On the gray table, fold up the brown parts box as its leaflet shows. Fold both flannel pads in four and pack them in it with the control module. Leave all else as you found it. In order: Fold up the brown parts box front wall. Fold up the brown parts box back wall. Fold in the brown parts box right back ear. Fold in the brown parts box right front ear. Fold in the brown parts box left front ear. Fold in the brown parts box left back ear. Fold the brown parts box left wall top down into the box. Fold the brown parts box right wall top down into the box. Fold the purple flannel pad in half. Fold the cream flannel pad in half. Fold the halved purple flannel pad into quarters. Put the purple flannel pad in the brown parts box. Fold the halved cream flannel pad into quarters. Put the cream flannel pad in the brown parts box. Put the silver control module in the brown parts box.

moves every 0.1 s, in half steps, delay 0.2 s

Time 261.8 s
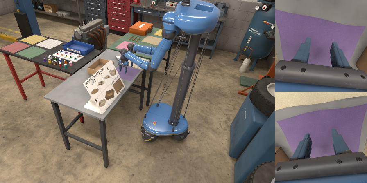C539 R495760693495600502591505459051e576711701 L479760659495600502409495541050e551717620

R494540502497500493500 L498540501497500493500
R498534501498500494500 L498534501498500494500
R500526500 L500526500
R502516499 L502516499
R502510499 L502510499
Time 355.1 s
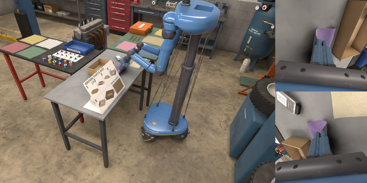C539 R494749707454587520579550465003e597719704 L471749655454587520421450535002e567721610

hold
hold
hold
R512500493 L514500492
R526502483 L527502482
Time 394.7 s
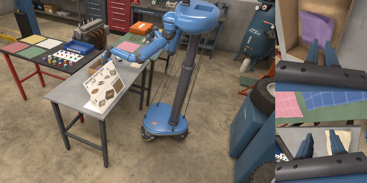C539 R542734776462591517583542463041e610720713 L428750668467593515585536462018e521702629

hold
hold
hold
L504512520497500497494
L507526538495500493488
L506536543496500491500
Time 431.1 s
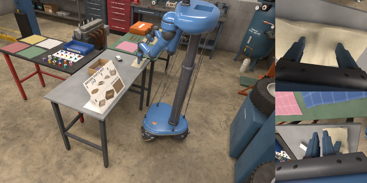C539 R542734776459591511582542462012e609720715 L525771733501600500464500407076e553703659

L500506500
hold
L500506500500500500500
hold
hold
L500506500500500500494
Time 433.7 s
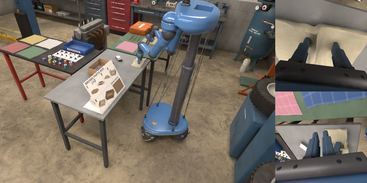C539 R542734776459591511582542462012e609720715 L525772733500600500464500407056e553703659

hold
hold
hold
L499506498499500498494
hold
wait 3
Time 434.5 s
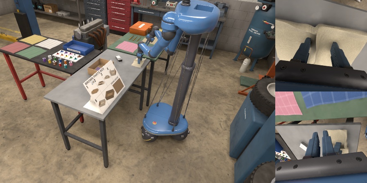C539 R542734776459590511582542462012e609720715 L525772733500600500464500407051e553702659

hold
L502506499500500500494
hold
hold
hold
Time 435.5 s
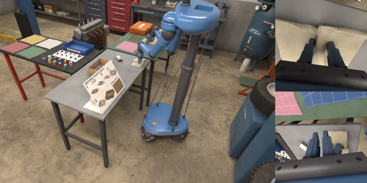C539 R542734776459591511582542462012e609720715 L525772733500600500464500407035e553703659

hold
hold
L500506500500500500500
L500506500500500500494
hold
L501506497
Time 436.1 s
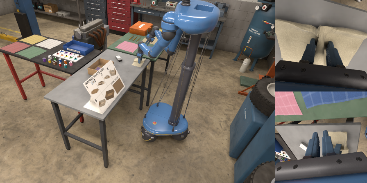C539 R542734776459591511582542462012e609720715 L525772733500600500464500407029e553702659

hold
hold
hold
L501506497500500500495
hold
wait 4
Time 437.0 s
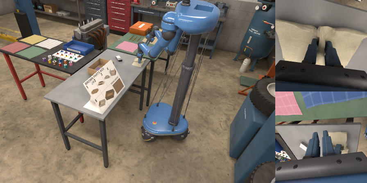C539 R542734776459591511582542462012e609720715 L525772733500600501464500407019e553703659

L501506497499500498494
hold
hold
hold
L499506498500500500493
hold
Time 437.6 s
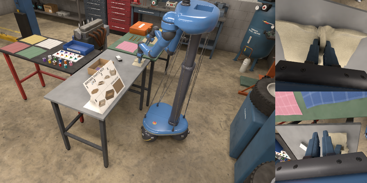C539 R542734776459591511582542462012e609720715 L525772733500600500464501407017e553703659

hold
hold
L502506499498500501492
hold
L499504498500500500493
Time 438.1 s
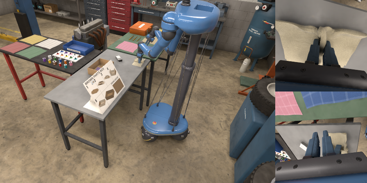C539 R542734776459590511582542462012e609720715 L525772733500600501464501407015e553703659

L499504498500500500493
L501502497500500500493
hold
hold
L500500500
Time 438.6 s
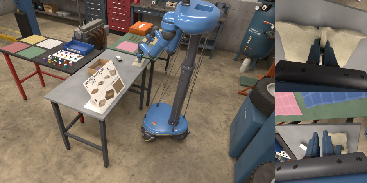C539 R542734776459591511582542462012e609720715 L525772733500600500464500407013e553703659

hold
L499498498
L499496498
L500496500
L502494499
L502492499
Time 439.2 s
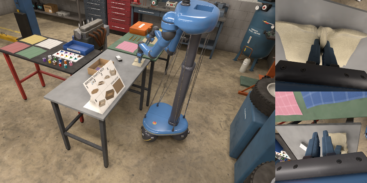C539 R542734776459591511582542462012e609720715 L525771733500600500464500407012e553703659

L500492500
L500490500
L500488500
L500488500
L500486500
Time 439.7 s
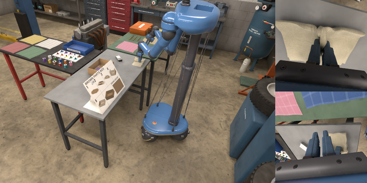C539 R542734776459591511582542462012e609720715 L525769733500600500464500407012e554703659

L500486500
L499490498
hold
L500498500
hold
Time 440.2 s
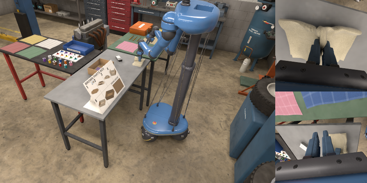C539 R542734776459591511582542462012e609720715 L525766733500600500464500407012e554703658

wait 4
L500508500
L500516500
L500518500
L502516499500500500510
L502512499500500500504
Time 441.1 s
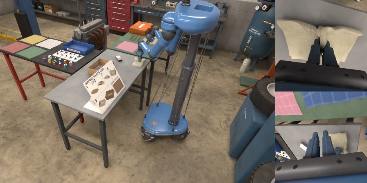C539 R542734776459591511582542462012e609720715 L525768733500600500464500407012e554703659

L500508500500500500516
hold
L496500501500500500512
L491500504
L487500505
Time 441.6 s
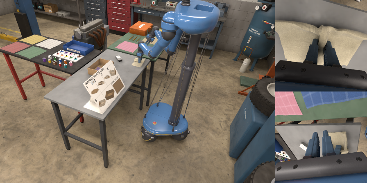C539 R542734776459591511582542462012e609720715 L525770733500600500464500407027e553703659

L487500505
L489502504
L494504502
L500506500
L500506500
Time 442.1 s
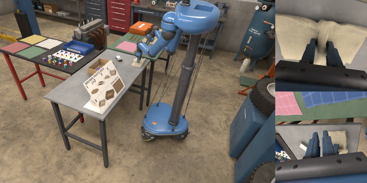C539 R542734776459591511582542462012e609720715 L522771735500600500464500407030e552701661

L500506500
hold
hold
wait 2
L501504497500500500495
L501506497
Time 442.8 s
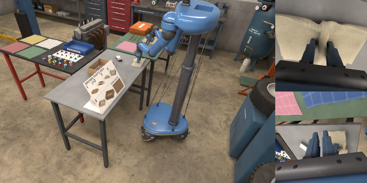C539 R542734776459591511582542462012e609720715 L522772735500600500464500407030e551700661

hold
hold
hold
hold
L502506499499500498494
hold
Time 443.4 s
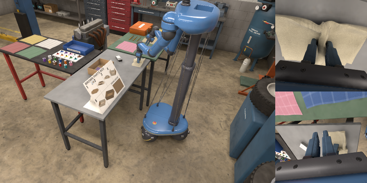C539 R542734776459591511582542462012e609720715 L522772735500600501464500407025e551701661

hold
hold
L501506497500500500495
hold
hold
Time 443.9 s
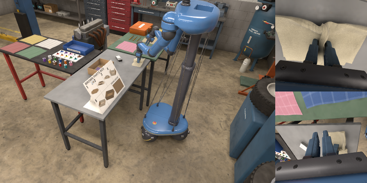C539 R542734776459591511582542462012e609720715 L522772735500600501464501407015e551700661

hold
L501506497497500499494
hold
hold
L501506497500500500500
L501506497500500500497
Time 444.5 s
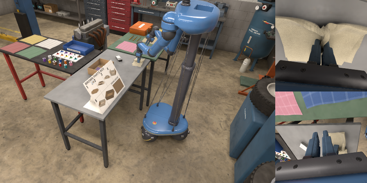C539 R542734776459591511582542462012e609720715 L522772735500600500464500407010e551700662

L501504497
hold
hold
hold
hold
hold
L501502497
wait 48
L499500498
L499498498
hold
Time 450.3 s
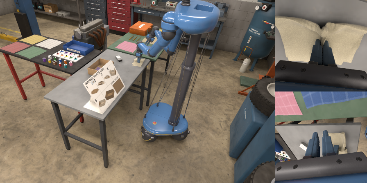C539 R542734776459591511582542462012e609720715 L522771735500600500464500407007e551700661

L502498499
L502496499
L500496500
L500498500
hold
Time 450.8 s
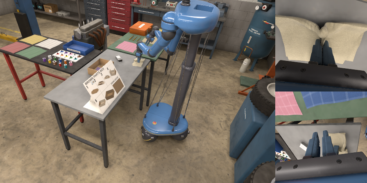C539 R542734776459591511582542462012e609720715 L522771735500600500464500407007e552701661

hold
L500504500
L500506500
L500506500
L500506500500500500509
L501506497
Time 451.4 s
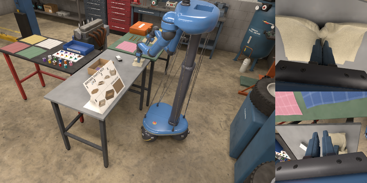C539 R542734776459591511582542462012e609720715 L522771735500600500464500407007e551700661

L500506496500500500519
L500506494
L500506494500500500517
L500506494
L500506494499500498510
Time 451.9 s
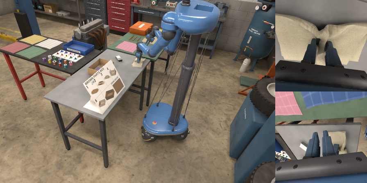C539 R542734776459591511582542462012e609720715 L522771734500600501464501407032e551701661

L499506492
L499506492500500500509
hold
L500506494500500500510
L501506493
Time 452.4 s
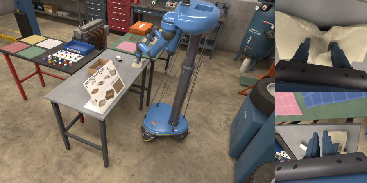C539 R542734776459591511582542462012e609720715 L522771733500600501464501407052e552702660

L499506492500500500509
L500506494
L500506494499500498510
L500506494
L500506494500500500510
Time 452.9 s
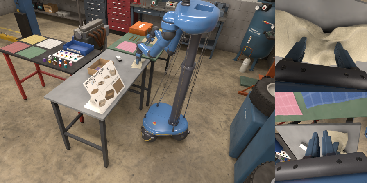C539 R542734776459591511582542462012e609720715 L522771733500600500464500407077e552702659

L499506492
hold
hold
L500506496
hold
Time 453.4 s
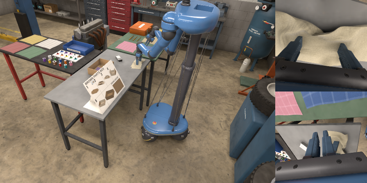C539 R542734776459591511582542462012e609720715 L522772732500600500464500407090e552703658

hold
L500496496
L500486496500498500494
L503474497503498507500
L509466496508496514482
L517470493510496520500
L518476491509496522500
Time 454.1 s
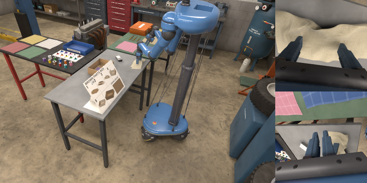C539 R542734776459591511582542462012e609720715 L522769731498600501465500406089e553704656

L512486493
L504496499501498504500
hold
hold
hold
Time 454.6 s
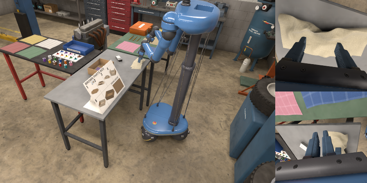C539 R542734776459590511582542462012e609720715 L525763729484598507468502405072e559710649

hold
R501518480500500496503 L501496480501500502486
R498538462499500492496 L501494461503498503472
R497544454499500492500 L501494454503496503500
R497544454499500492492 L499494455501494502463
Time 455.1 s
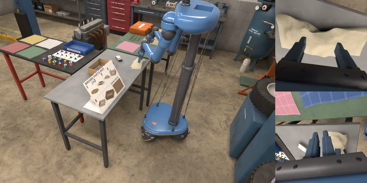C539 R542737773461591511583540462013e610720714 L525763727484598507468502405072e559710648

R497546454499502492500 L499494455501494502500
R498544458500500489500 L499496455501496502478
R499544460498500490500 L499504455501496502500
R495544461498500490500 L498512453502496499490
R496542463498500490500 L498516451502496499500
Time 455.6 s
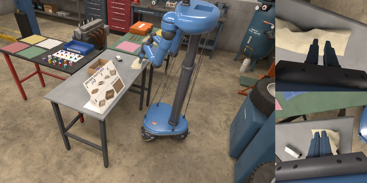C539 R541750761470595511586532461005e616721707 L525762714481598508472503404017e563716636

R494540464498500490500 L497518454500496500500
R496542463498500490500 L498524468
R496544463498500490500 L501530487
R496544474 L501526497
R498542484499500498500 L500520500
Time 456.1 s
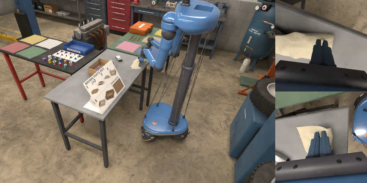C539 R539761751478597509589524460005e618721705 L525766704481598509475504403004e566719625

R500532494 L500512500
R499520498 L499506498
R500512500 L499504498
R500506500
R500504500 L500504500
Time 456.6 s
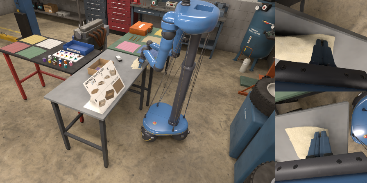C539 R539771747481598509589521460004e620721704 L524771703481598509475504403004e566719624

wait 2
R501504502 L496504500500504500500
L492504497500508500500
R501504504 L490504496500510500500
R502504506 L490504497500512500500
L490504497500512500500
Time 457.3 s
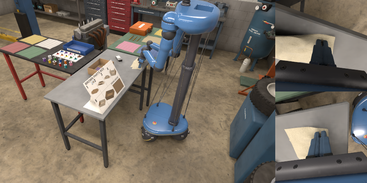C539 R539771747481598509589521460004e620721704 L524771703481598509472504404004e566719624

R501504504 L490504497500512500500
R502504506 L490504497500512500500
L490504497500512500500
R501504504 L490504497500512500500
R501504504 L488504498498512501500
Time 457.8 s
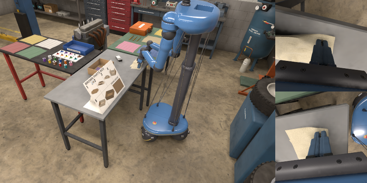C539 R539771748481598509589521460004e620721704 L522771702482598511463504407004e565719623

R500504504 L488504498498512501500
R500504504 L490504497500510500500
R501504504
L497504499500502500500
hold
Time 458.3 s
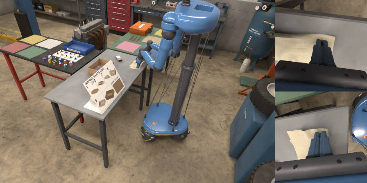C539 R539771749481598509589521460004e620721704 L519771702483598513453503412004e565719623

hold
R501496502 L500496500
R501486502 L498488501
R495472504 L495474504
R491464506500500500508 L492464507499502498508
R486468512499500496500 L480470515497502497500
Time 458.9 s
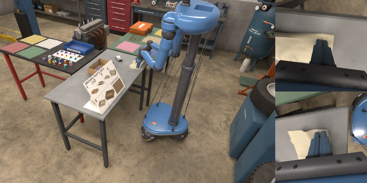C539 R540770749481598509589521460005e620721704 L519770702484598513451504413004e565719623

R479480517497500493516 L468480522493502494516
R472486522496498491500 L461486526491504493500
R472488522496498491516 L460488529491506493508
R474488521496498491500 L462486528491504493500
R475488519497498493503 L466486527491504495500
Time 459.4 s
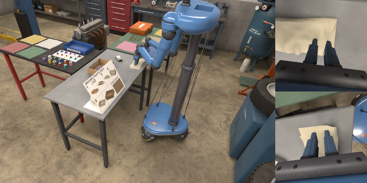C539 R535763753485599507590516460021e611721709 L512763706488599509449502414020e559716632

R478498515497498493500 L470498523493504494500
R482510514496498491503 L474510521497504493506
R484514513496498491500 L474514521497504493500
R483514511496498491500 L475514519498504494500
R490508506 L486508512499504496500
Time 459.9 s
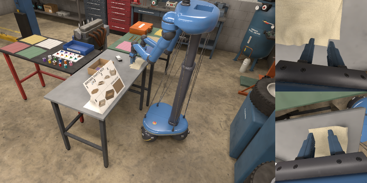C539 R528762758494600503592507462034e599719716 L503762713495600503446499416034e549710645

hold
hold
hold
L501500497
hold
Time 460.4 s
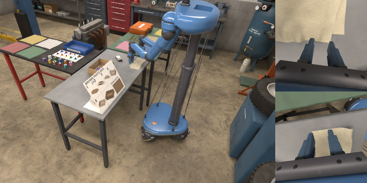C539 R526764760498600501593503462034e595718719 L499764716498600501444500417034e545706649

L498502501
hold
R500500500
hold
L501500497
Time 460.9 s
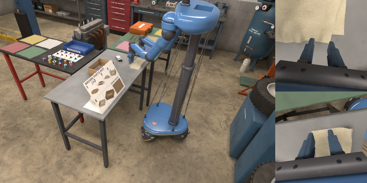C539 R526764760498600501593503462034e595718719 L499764716498600501444500417034e545706649

R500502500 L500502500500498500500
R498516501499502496500 L501516502499496498500
R496528500498504494500 L500528506499494496500
R497530499 L500530504499494496500
R500526500 L501524502
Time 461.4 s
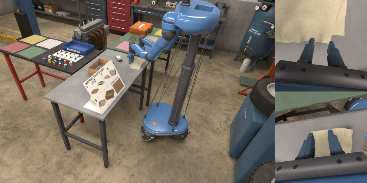C539 R526765760499600501592502462034e595717719 L500766716498600501445500417034e545706649

R502518499 L502518499
R502512499 L502512499
R500508500 L500508500
R500506500 L500508500
hold
